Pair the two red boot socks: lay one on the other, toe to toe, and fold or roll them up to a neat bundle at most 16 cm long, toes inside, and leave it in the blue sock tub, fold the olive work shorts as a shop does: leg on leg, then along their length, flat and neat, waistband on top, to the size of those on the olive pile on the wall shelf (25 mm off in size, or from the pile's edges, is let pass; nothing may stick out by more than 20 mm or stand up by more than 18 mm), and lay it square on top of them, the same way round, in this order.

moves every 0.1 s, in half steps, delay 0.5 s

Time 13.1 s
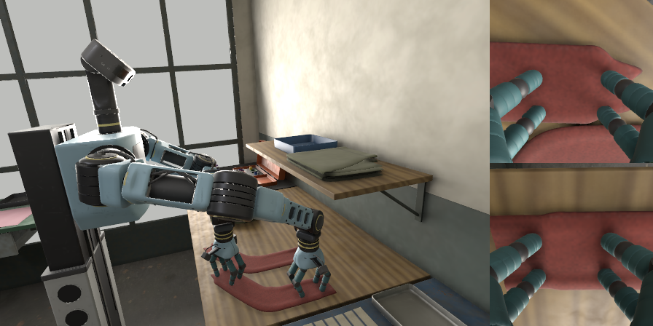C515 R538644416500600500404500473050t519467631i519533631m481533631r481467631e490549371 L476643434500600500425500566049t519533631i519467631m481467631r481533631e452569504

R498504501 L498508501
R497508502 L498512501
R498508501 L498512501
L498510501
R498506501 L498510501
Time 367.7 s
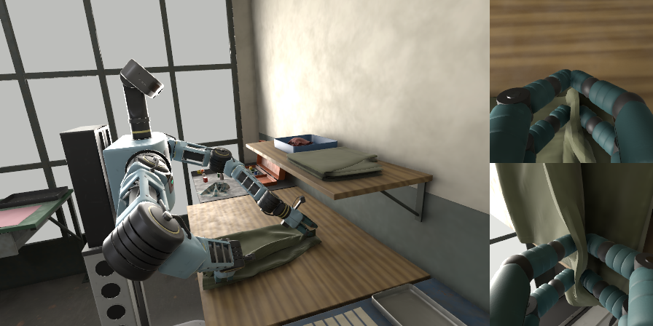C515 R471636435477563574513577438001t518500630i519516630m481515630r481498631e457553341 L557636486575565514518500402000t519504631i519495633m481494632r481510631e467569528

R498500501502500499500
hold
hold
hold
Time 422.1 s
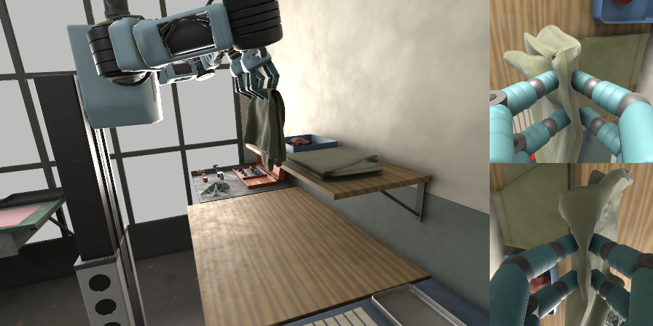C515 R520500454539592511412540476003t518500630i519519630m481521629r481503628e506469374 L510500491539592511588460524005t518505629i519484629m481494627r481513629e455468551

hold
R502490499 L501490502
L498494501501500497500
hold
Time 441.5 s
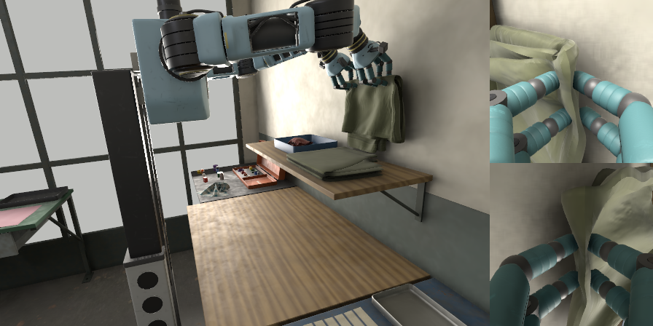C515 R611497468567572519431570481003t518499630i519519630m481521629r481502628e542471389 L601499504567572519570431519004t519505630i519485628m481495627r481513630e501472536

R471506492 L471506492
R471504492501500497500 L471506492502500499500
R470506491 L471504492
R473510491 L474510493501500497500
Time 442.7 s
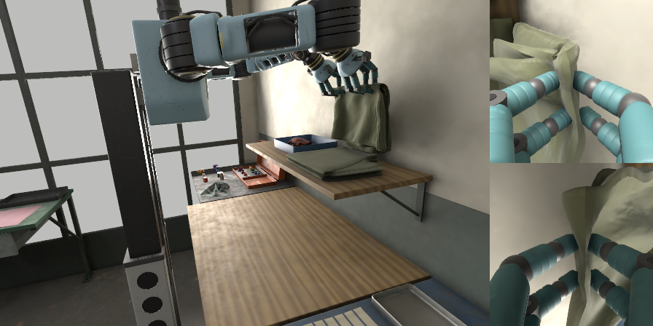C515 R599502464568571519432571481003t518499630i519519630m481521629r481502628e542473380 L589505501568571519568429519004t519505630i519485628m481495627r481513630e496473543

hold
hold
hold
hold
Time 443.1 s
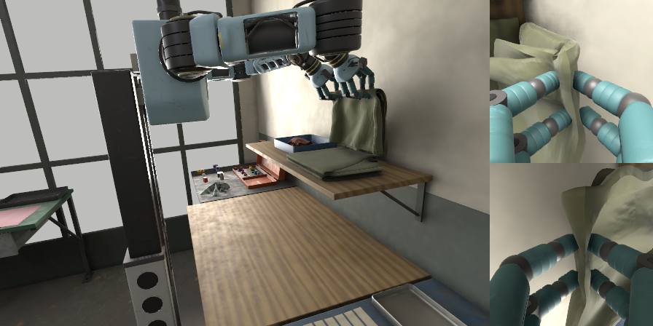C515 R597506464569570519433572481003t518499630i519519630m481521629r481502628e542474379 L587508500569570519567428518004t519505630i519485628m481495627r481513630e495475545

hold
hold
hold
hold
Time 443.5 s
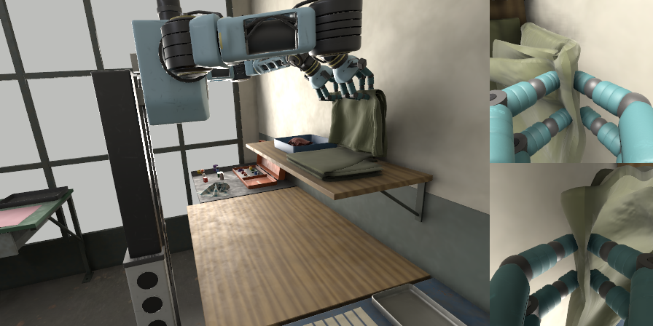C515 R596506464569570519433571481003t518499630i519519630m481521629r481502628e542475378 L587508501569569519567428518004t519505630i519485628m481495627r481513630e495475545

hold
hold
hold
hold
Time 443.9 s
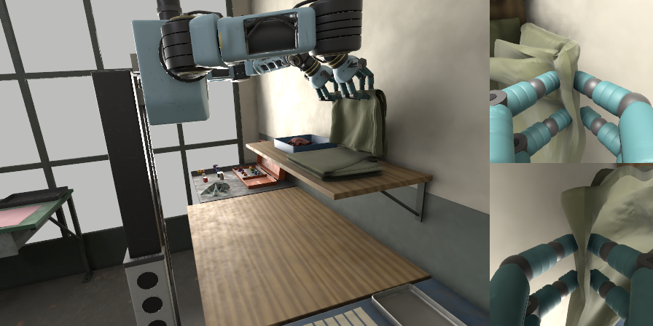C515 R596506464569570519433571481003t518499630i519519630m481521629r481502628e542475378 L587508501569569519567428518004t519505630i519485628m481495627r481513630e495475545

R506502501501500494500 L506502501501500497500
R514506503502500492500 L514506503501500494500
R520512506503498491500 L520510506502498492500
R523512506503498491500 L523512506503498491500
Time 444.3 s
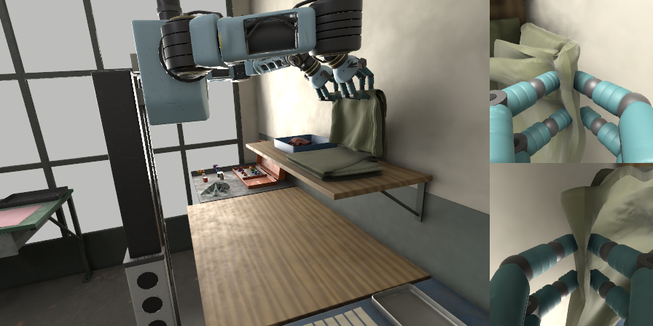C515 R596506464569570519433571481003t518499630i519519630m481521629r481502628e542475378 L587508501569569519567428518004t519505630i519485628m481495627r481513630e495475545

R522514505503500491500 L520514506503500491500
R518516505502500489500 L517516504502500489500
R508518502502500489500 L506518501502500489500
R496520500503500491500 L494520499
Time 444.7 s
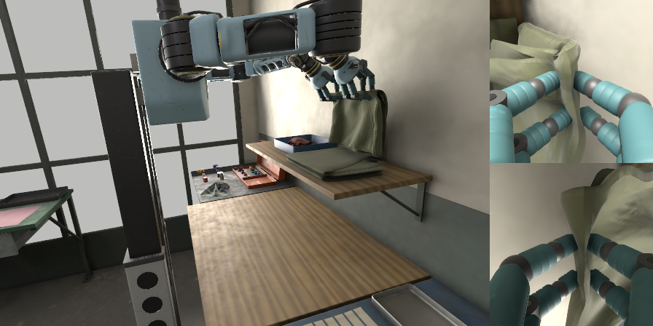C515 R598507464571568519434573482003t518499630i519519630m481521629r481502628e542475379 L589509501570568519566427518004t519505630i519485628m481495627r481514630e496475545

R484520494 L483518496501500494500
R476518492 L475516495
R471516492 L471514492501500497500
R470514491499500498500 L470514491
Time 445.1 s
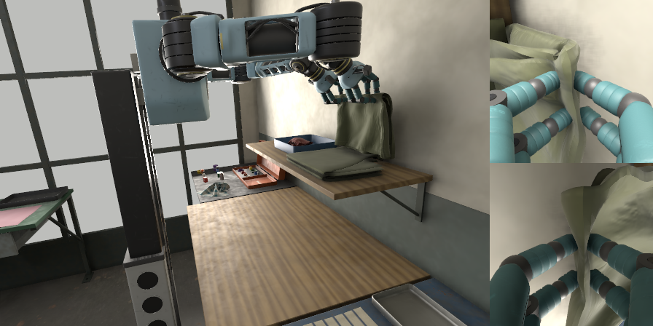C515 R602509465574564521438577483003t518499630i519518630m481521629r481502628e542477379 L593512502574564521562424517004t519505630i519485628m481495627r481514630e496477544

R470514491 L471512492
R468512492 L471512492
R468512492 L468510492
R468510492 L468510492
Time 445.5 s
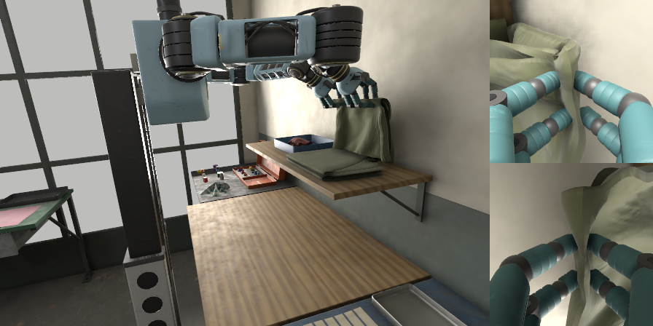C515 R600513465576562521441579484003t518499630i519518630m481521629r481502628e542479378 L591515501576562521560422517004t519505630i519485628m481495627r481514630e496479545

R467508490 L468508492
R467506490 L468506492
R467506490 L468506492
R467508490 L468506492
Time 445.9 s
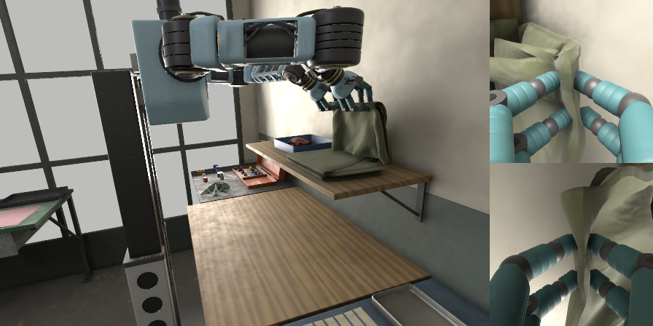C515 R596515463576561521441579483003t518499630i519518630m481521629r481502628e541480376 L586517500576562521559421517004t519505630i519485628m481495627r481514630e494480546

R468508492e498498494 L468508492
R470508491 L470508494
R477504494 L478506495
hold
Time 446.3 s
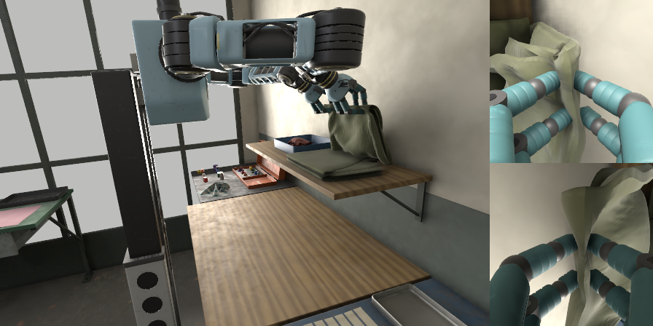C515 R591517462576561521441579483003t518499630i519518630m481521629r481502628e541481374 L581519499576562521559421517004t519505630i519485628m481495627r481514630e493481547

hold
L497498499
hold
hold
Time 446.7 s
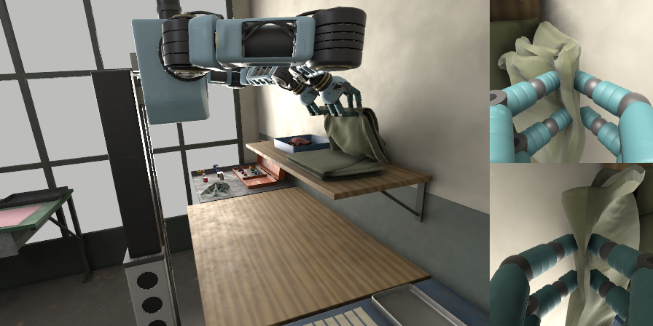C515 R586518461576561521441579483003t518499630i519518630m481521629r481502628e540481373 L577520498576562521559421516004t519505630i519485628m481495627r481514630e492482549

hold
R494498499 L494498499
R488500496 L488498496
R480500494 L480498494
R473500491 L474496493
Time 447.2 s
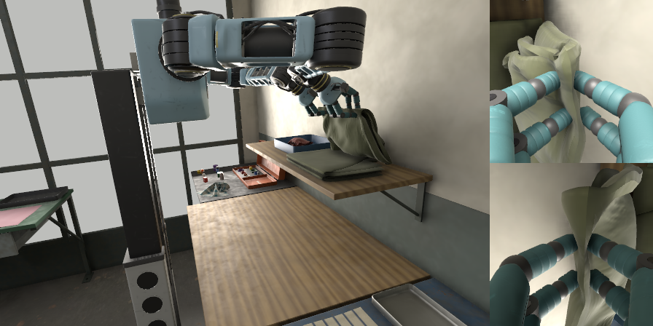C515 R585519460576561521441579483003t518499630i519518630m481521629r481502628e540481372 L576520497576562521560421517004t519505630i519485628m481495627r481514630e491482549

R468500492 L471496492
R468500492 L471496492
R468502492 L470496494
R471502492 L471498492
R471504492 L471500492
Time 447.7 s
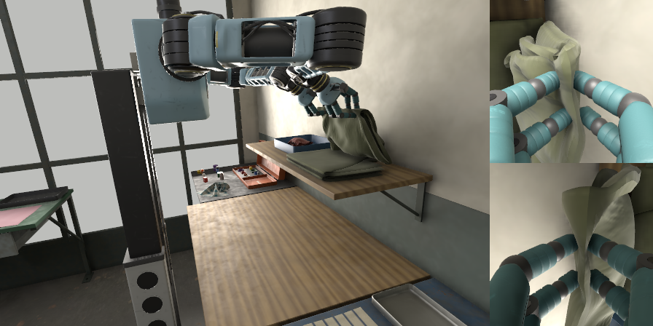C515 R584519460576561521441579483003t518499630i519518630m481521629r481502628e540482372 L575520497576562521559421517004t519505630i519485628m481495627r481514630e491482549

R474508493 L474506493
R474512493 L474510493
R476514492 L476514492
R474516493 L477516494e498504501
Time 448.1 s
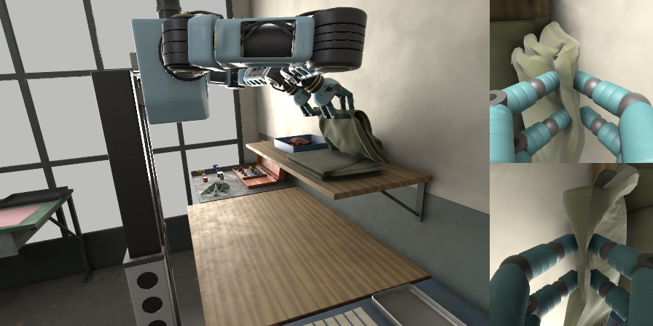C515 R580519459576561521441579483003t518499630i519518630m481521629r481502628e540482371 L571520496576562521559421517004t519505630i519485628m481495627r481514630e490482550

R476516492 L477518494e498504501
R476516492 L477516494e498504501
R476516492500500500500 L477516494e498506501
R477516494 L477516494
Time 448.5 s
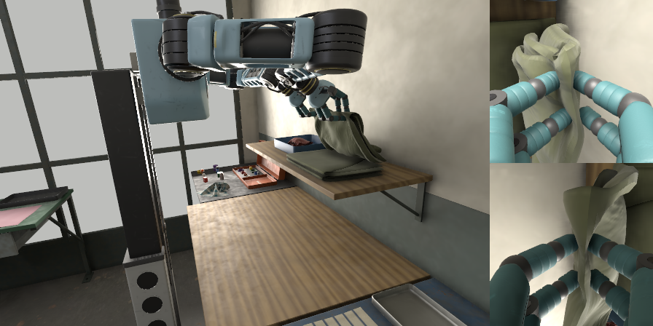C515 R576520458576561521441579483003t518499630i519518630m481521629r481502628e540483370 L567521495576562521559421516004t519505630i519485628m481495627r481514630e489483551

L483510496
R489506498
hold
hold
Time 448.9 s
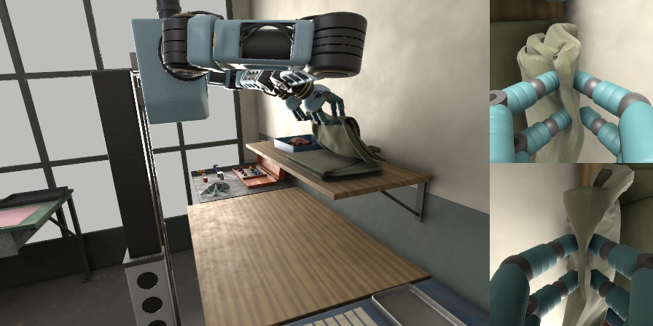C515 R572523457576561521441579483003t518499630i519518630m481521629r481502628e539484370 L563524494576562521559421517004t519505630i519485628m481495627r481514630e489484551

hold
hold
hold
hold
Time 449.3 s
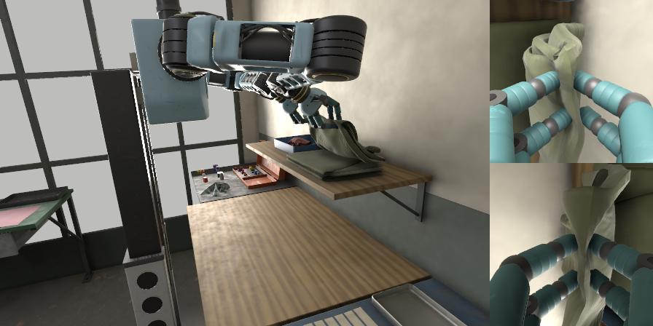C515 R569526456576561521441579484003t518499630i519518630m481521629r481502628e539486369 L561526493576562521559421517004t519505630i519485628m481495627r481514630e489485551

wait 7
R493508497 L494508499
R491516497 L489518498
R488524496 L486526497
R487526494 L486528497
R487528494 L486528497
R487528494 L488526496
R487528494 L488526496
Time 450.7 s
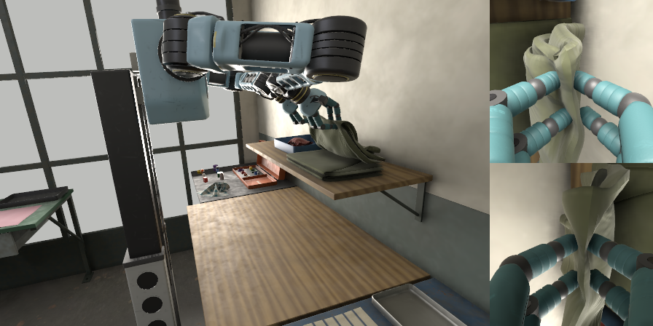C515 R569526456576562521441579483003t518499630i519518630m481521629r481502628e539486369 L561527493576562521559421517004t519505630i519485628m481495627r481514630e489485551

R485526495500500500500 L486528497
R485526495e499506503 L486526497
R482526495 L483526496
R482526495 L482524495
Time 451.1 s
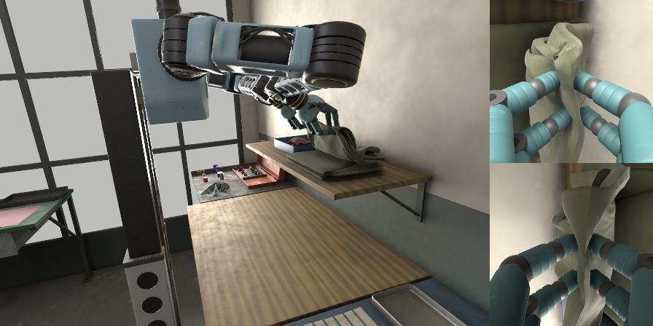C515 R567531456576561521441579484003t518499630i519518630m481521629r481502628e539488369 L559531493576562521559421516004t519505630i519485628m481495627r481514630e488487551

R482526495 L481524496
R482524495 L481524496e501506497
R481524493e500500504 L481524496e502500499
R481526493e505490508 L482526495e507492496
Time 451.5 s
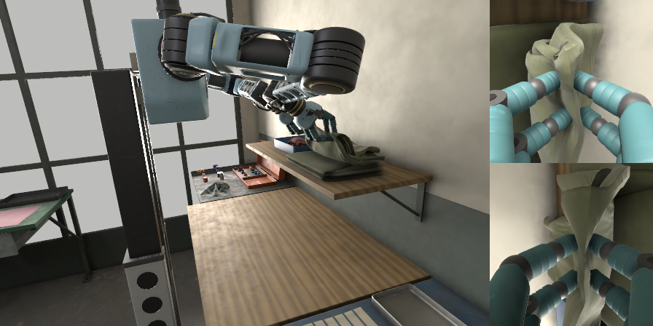C515 R566536455576562521441579484003t518499630i519518630m481521629r481502628e538490369 L557536492576562521559421516004t519505630i519485628m481495627r481514630e488489551

R482526495e509480513 L482524495e510484493
R482526495e510476515 L482524495e515478493
R482524495e509474518 L481524496e516474492
R480524494e510474520 L480524494e518474488
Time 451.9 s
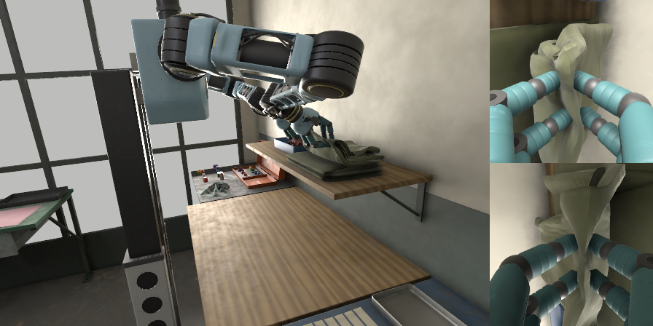C515 R563540454576562521441579484003t518499630i519518630m481521629r481502628e538492369 L554540491576562521559421516004t519505630i519485628m481495627r481514630e488492550

R480522494e509476521 L480522494e518476488
R478522493e508478523 L480522494e519476485
R480522494e508478523 L480522494e520478483
R478524493e507480526 L478524495e518478484
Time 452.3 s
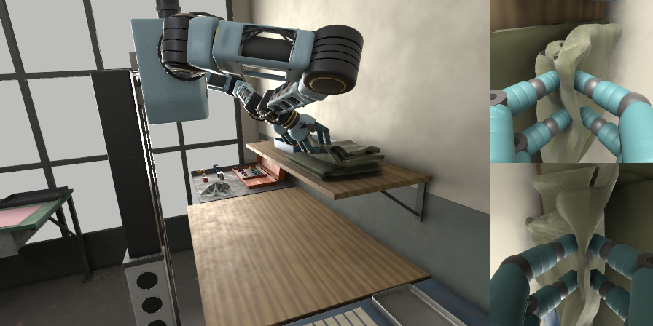C515 R560544454576561521441579484003t518499630i519518630m481521629r481502628e539490371 L552544491576561521559421516004t519505630i519485628m481495627r481514630e489490549

R480522494e506482524 L481522496e518480484
R485516495e505486518 L484514498e513486487
R491508497 L492506498500500500500
L494502499
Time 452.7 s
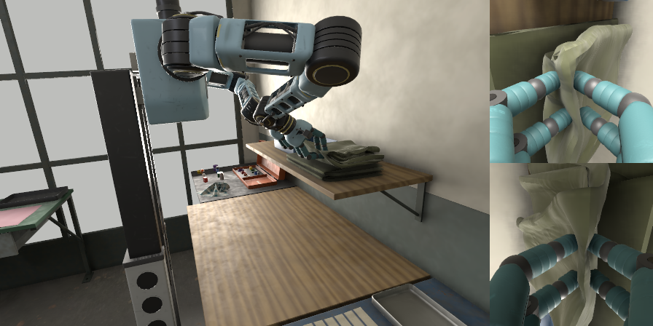C515 R557548453576562521441579484003t518499630i519518630m481521629r481502628e540486375 L549548490576561521559421516004t519505630i519485628m481495627r481514630e492486547

hold
hold
hold
R496502498 L494502499
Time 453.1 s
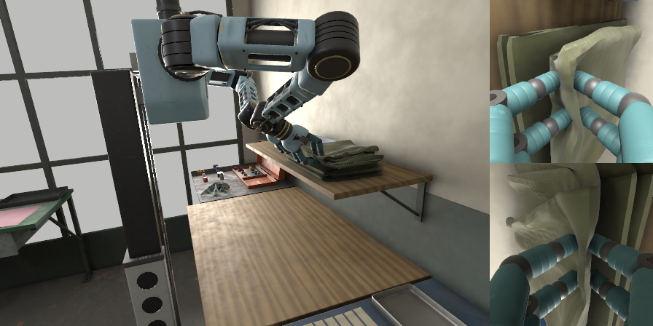C515 R555552452576562521441579484003t518499630i519518630m481521629r481502628e541483379 L546552489576561521559421516004t519505630i519485628m481495627r481514630e495483544

R493506497e500496507 L493506500e506496494
R491508497e503494512 L492508498e505496490
R491508497e503490515 L492508498e508492490
L492508498
L494504499
hold
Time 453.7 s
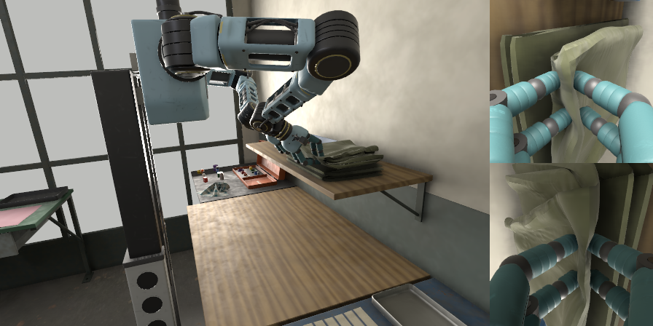C515 R555552452576562521441579484003t518499630i519518630m481521629r481502628e541483379 L546552489576561521559421516004t519505630i519485628m481495627r481514630e496482544

R496500498
hold
hold
Rt500515490i500472487m500477490r500519486 L497498499t500484491i500521490m500518490r500476487
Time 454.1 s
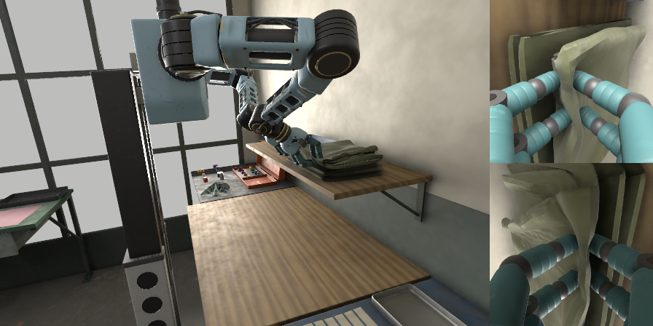C515 R554553452576562521441579484003t518499630i519518630m481521629r481502628e542482381 L545553489576561521559421516004t519505630i519485628m481495627r481514630e497482543

R496496498t500497498i500488495m500490497r500499497 L497496499t500501498i500507498m500501499r500492496
R496494498t500475501i500507500m500506501r500474503 L497494499t500520501i500489502m500480504r500512501
R497492499t500471501i500515501m500512501r500466503 L497492499t500522502i500482503m500473504r500519502
R499492498t500471501i500519502m500516502r500464502 L497492499t500527501i500479503m500471503r500522501
R500492500t500484500i500513501m500511501r500479500 L500492500t500515500i500486501m500479501r500515500
R499492498t500494500i500506501r500492500 L497494499t500507500i500488501m500489500r500506500
R498494501 L499496498i500490500m500491500
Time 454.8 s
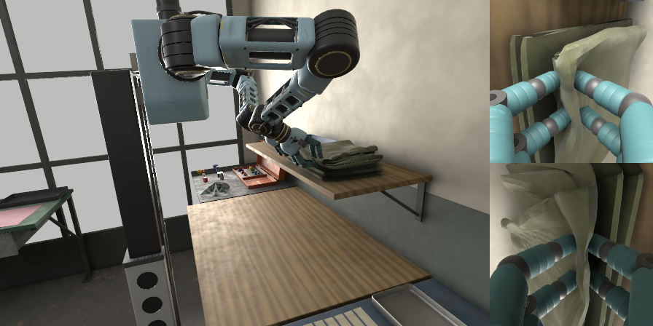C515 R554554452576562521441579484004t518496629i519517629m481520629r481500628e542482381 L545553489576561521559421516006t519508630i519485628m481493627r481514630e497482543

R498494501m500504501 L497496499t500499500i500491500m500491500
R497492499t500501500r500501500 L497494499i500491501m500492501r500499500
R497492499 L497494499
R497492499 L497494499
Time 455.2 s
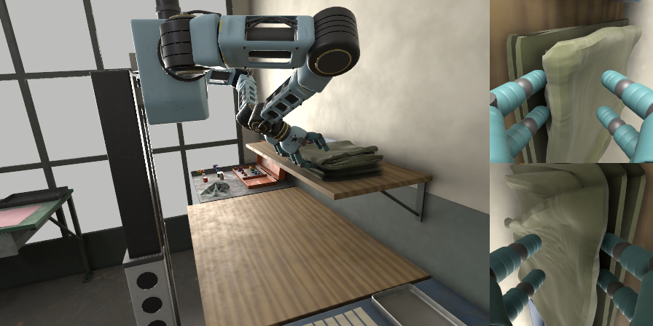C515 R554552451576562521441579484049t518466631i519532631m481531631r481466631e542481381 L545552489576561521559421516047t519534631i519471631m481471630r481534631e496481543

R497492499i500499500m500499500 L497494499
R497492499m500498499 L497494499
L497494499i500496500m500498500
R497494499 L497494499i500498500
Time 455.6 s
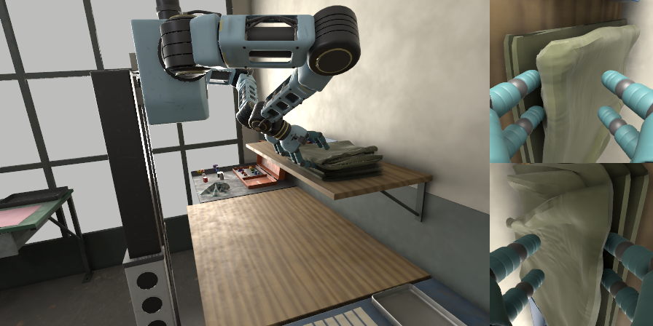C515 R554551451576562521441579484051t518466631i519534631m481535631r481466631e542480380 L545551489576561521559421516051t519533631i519467631m481466631r481534631e496480543

Rm500499500 Li500499500m500503500
Li500501500m500504500
Li500504500m500505500
hold
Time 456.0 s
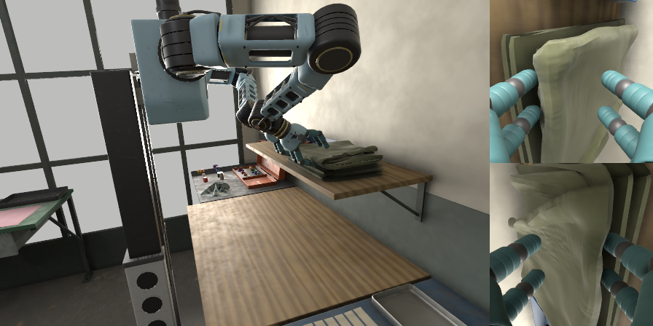C515 R554550451576562521441579484051t518467631i519533632m481534631r481466631e542480380 L545550489576561521559421516054t519533631i519463631m481463631r481533631e496480544

Li500504500
hold
hold
hold
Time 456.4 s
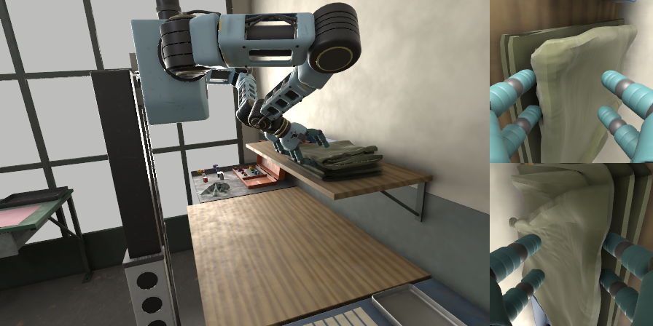C515 R554550451576562521441579484050t518467631i519533632m481533631r481466631e542479380 L545550489576561521559421516055t519533631i519462631m481464631r481533631e496479544

hold
R498500501
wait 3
R491498497 L488498496
R480496494 L478498493
R471496492 L469498489
R467496490 L465496490
R467496490 L465496490
R468494492 L467496490e506500491
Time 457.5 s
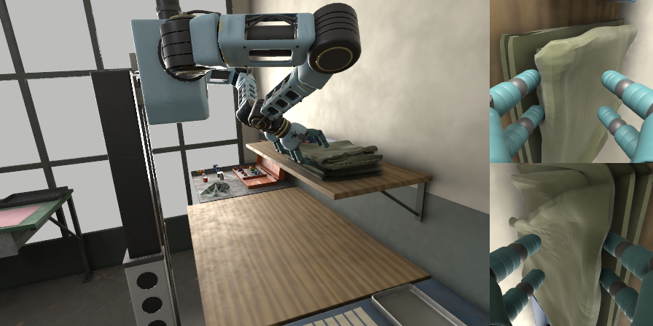C515 R554550452576562521441579484050t518467631i519533632m481533631r481466631e542480380 L545550489576561521559421516051t519533631i519466631m481467631r481533631e496479544

R470492494 L467492490
R471488492 L468490492
R473486491e499494510 L468486492
R473484491 L470486491
